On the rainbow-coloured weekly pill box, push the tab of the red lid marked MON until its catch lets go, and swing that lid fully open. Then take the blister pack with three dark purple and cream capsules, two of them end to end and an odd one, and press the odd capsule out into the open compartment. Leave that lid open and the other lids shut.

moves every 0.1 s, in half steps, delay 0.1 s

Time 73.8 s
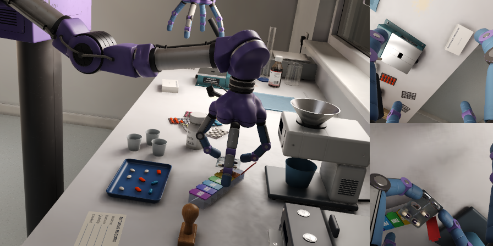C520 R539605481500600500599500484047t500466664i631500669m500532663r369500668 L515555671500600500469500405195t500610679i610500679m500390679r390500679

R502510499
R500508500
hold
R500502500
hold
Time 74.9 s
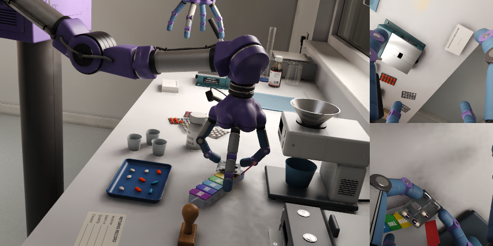C520 R539606481500600500599500484049t500465667i635500666m500533667r364500666 L515555671500600500469500405195t500610679i610500679m500390679r390500679

R500488500t500494505m500507506
R500484500t500497502
R499482498t500499500i504500496
R493478494i503500497r499500500
R484476491r500500501
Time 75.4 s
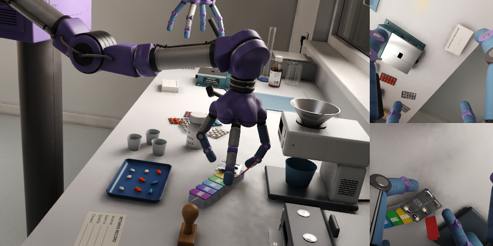C520 R539603481500600500599500484071t500455678i642500661m500545678r355500657 L515555671500600500469500405195t500610679i610500679m500390679r390500679

R470480484r500500501
R464484480i503500497
R464492480
R472496483i503500497
R484500491i503500497
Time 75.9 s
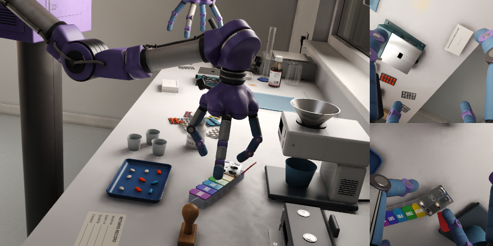C520 R532598477501600500599499484071t500455678i641500662m500545678r355500658 L515555671500600500469500405195t500610679i610500679m500390679r390500679

Ri503500497r499500499
R500502500i503500497
Ri503500497
Rr498500498
R501504502500508500500i505500496
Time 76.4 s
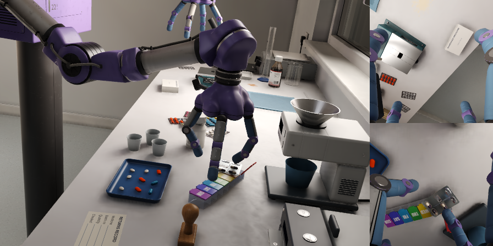C520 R529598476500600500599500484071t500455678i637500665m500545678r356500659 L515555671500600500469500405195t500610679i610500679m500390679r390500679

R503510507500520500500
R502516510500522500500
R502516506i505500496
R501516502i505500496
R500514500
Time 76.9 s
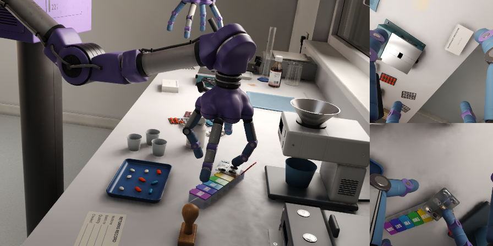C520 R530601477500600500596500473070t500455678i642500661m500545678r356500659 L515555671500600500469500405195t500610679i610500679m500390679r390500679

R498518501
R497522499
R496526500i502500498m501503502
R496528500m501504503
R494528500
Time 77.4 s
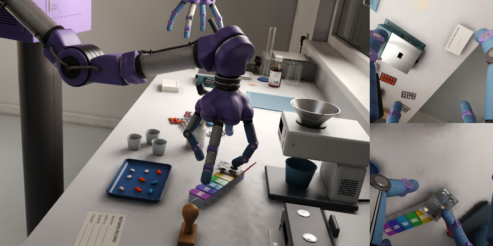C520 R530603477502600500596498473068t500455678i644500659m500543676r356500659 L515555671500600500469500405195t500610679i610500679m500390679r390500679

Ri503500497
Rm499506504
Rm499507505
Rm499508505
hold
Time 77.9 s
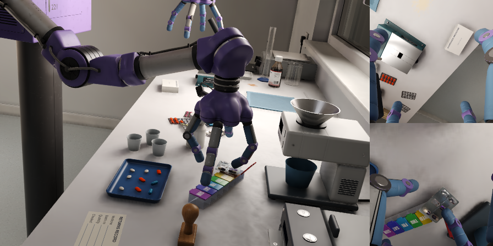C520 R531603477503600499596497473067t500455678i644500660m501541675r356500659 L515555671500600500469500405195t500610679i610500679m500390679r390500679

Rm499510505
Rm498510506
Rm498511506
Rm498512506
Rm498513506
Rm498513506
Rm498514506
R496514500
R496500500m498515505
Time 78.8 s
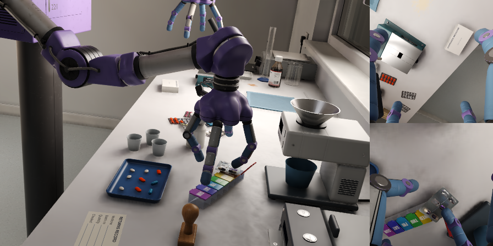C520 R530602477503600499596497473067t500455678i644500660m500542677r356500659 L515555671500600500469500405195t500610679i610500679m500390679r390500679

R497486499m498515505
R497478499m498512503
R500478500m500499499
Rm501491496
Rm502489496
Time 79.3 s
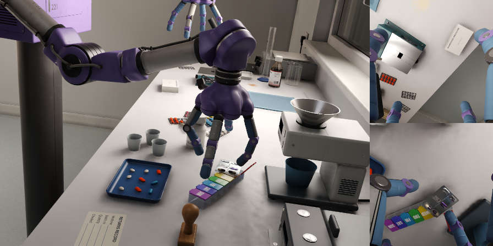C520 R530598477501600500596499473080t500455678i644500660m499555682r356500659 L515555671500600500469500405195t500610679i610500679m500390679r390500679

hold
hold
R516504507t500505493i502500498m500491489r498500498
R529508514500502500500m500495493
R540512519t500505493m500496493
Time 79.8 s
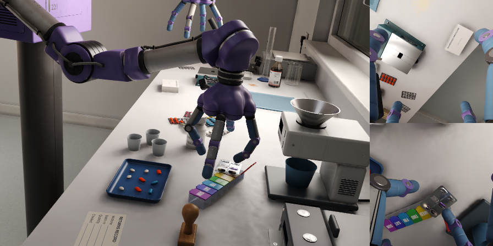C520 R532599478500600501596500473063t500458674i643500660m500541673r356500660 L515555671500600500469500405195t500610679i610500679m500390679r390500679

R541518516t500504496m499500500
R530520512499502498500t500506498i502500498m500492497r499500499
R516518507t500501500i503500497m500497497r497500497
R505518502t500502499m500497498r498500498
R503518501t500506496i501500499m500491495r500501500
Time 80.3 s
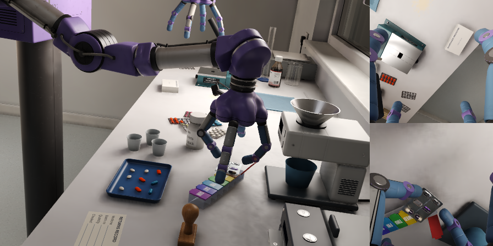C520 R539604481500600500596500471052t500464669i642500661m500535668r357500661 L515555671500600500469500405195t500610679i610500679m500390679r390500679

R500516500t500500499i504500496m500501500r497500497
R500512500t500502498i502500498m500494496r498500499
Rt500496501i505500496m500506501r495500496
R500504500
hold
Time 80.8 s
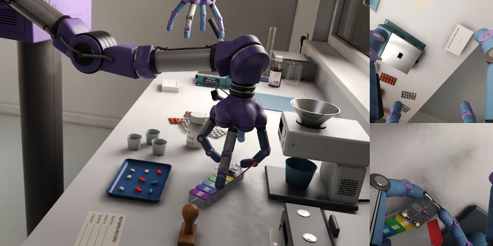C520 R539606481500600500596500471048t500465667i641500662m500533666r356500659 L515555671500600500469500405195t500610679i610500679m500390679r390500679

Rt500500499i504500496r499500499
Rt500500499
Ri503500497
Rt500505496i503500497m500495496
R500504500t500505497
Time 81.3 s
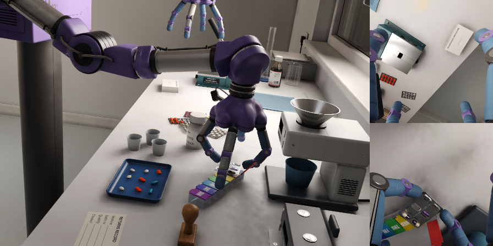C520 R539607481501600500596500471053t500464666i643500661m500537667r354500658 L515555671500600500469500405195t500610679i610500679m500390679r390500679

hold
Rm500497499
Rm500499499
hold
Rt500499500m500496498r501500501
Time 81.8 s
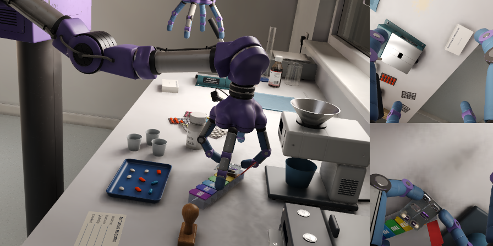C520 R539607481500600500596500471046t500468664i642500661m500533664r354500657 L515555671500600500469500405195t500610679i610500679m500390679r390500679

Ri500500499m500494497r506500505
Ri498500502r507500506
Rt500501499i497500502r508500506
Ri499500501r508500506
R500502500
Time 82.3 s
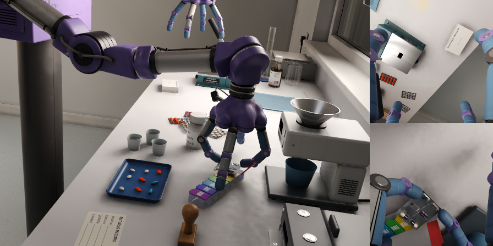C520 R539607481500600500596500471045t500466664i636500666m500530662r361500663 L515555671500600500469500405195t500610679i610500679m500390679r390500679

Rt500503499i501500499r508500506
R500502500
R500498500
R499494503i498500501m500497499r507500505
R499490503
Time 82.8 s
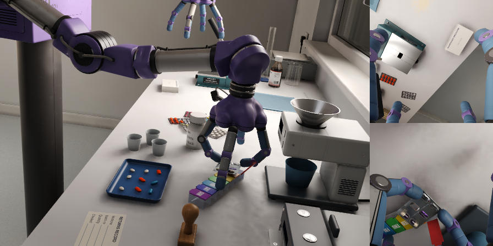C520 R539606481500600499596500471045t500466665i636500666m500530662r364500666 L515555671500600500469500405195t500610679i610500679m500390679r390500679

R496488501t500502498i497500502
R496484500i496500502
R493482503
R491488510501492502500
R488496520499482503500
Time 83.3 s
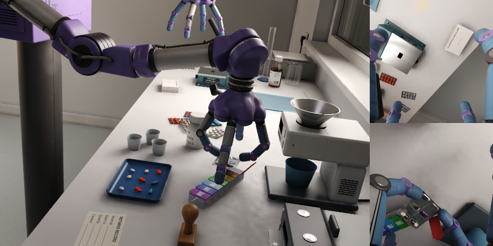C520 R538603482501600500596499472045t500466664i631500669m500531663r369500669 L515555671500600500469500405195t500610679i610500679m500390679r390500679

R487500531500472500500
R485502538500466500500
R484500541500464500500
R485500545501462502500
R486500546501460502500
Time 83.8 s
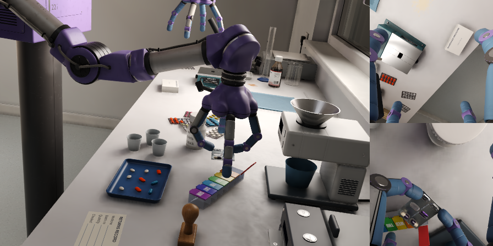C520 R534602491501600500600499500045t500466664i630500669m500531663r369500669 L515555671500600500469500405195t500610679i610500679m500390679r390500679

R488502546501460502500
R492500544500462500500
R496500543500464500500
R498500527501478502500
hold
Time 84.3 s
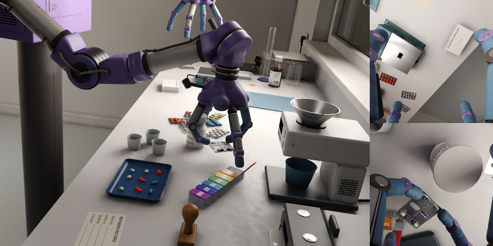C520 R532602503501600500594499534045t500466664i630500669m500531663r369500669 L515555671500600500469500405195t500610679i610500679m500390679r390500679

hold
hold
hold
R503500514500484500500
R507500529500468500500
R513502538500462500500
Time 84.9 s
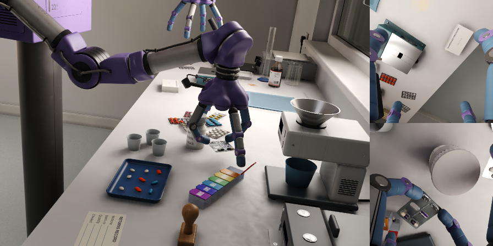C520 R532602504500600500592500539045t500466664i630500669m500531663r369500669 L515555671500600500469500405195t500610679i610500679m500390679r390500679

R519506536500462500500
R522506532500462500500
R524504533500462500500
R527502535500462500500
R529504534500462500500
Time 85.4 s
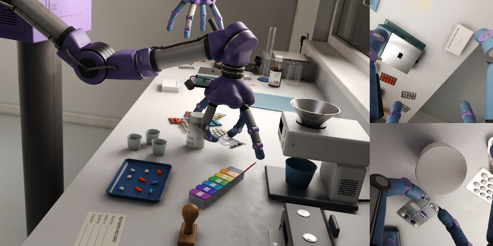C520 R537604513499600500573500569045t500466664i630500669m500531663r369500669 L515555671500600500469500405195t500610679i610500679m500390679r390500679

R529504536502464499500
R527502536502464499500
R526500537502464499500
R524500540502464499500
R520500539501462497500
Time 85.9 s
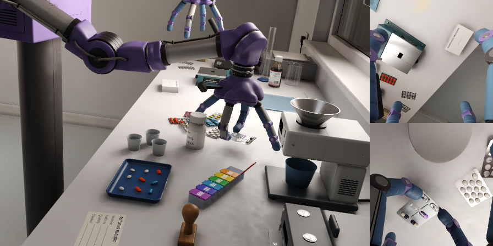C520 R544604523499600501545500589045t500466664i630500669m500531663r369500669 L515555671500600500469500405195t500610679i610500679m500390679r390500679

R517502543503462497500
R513502544506462498500
R511500545506462500500
R507500549506462500500
R503502555508462499500
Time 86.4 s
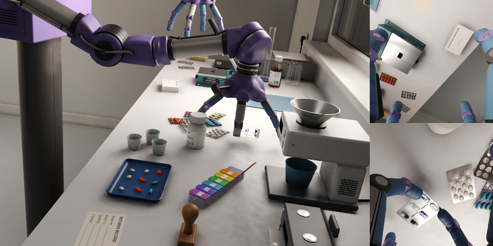C520 R549605534499600504511496599045t500466664i630500669m500531663r369500669 L515555671500600500469500405195t500610679i610500679m500390679r390500679

R499502556509462501500
R496502560509464501500
R494502561510464503500
R491506559510464504500
R493504557511464506500
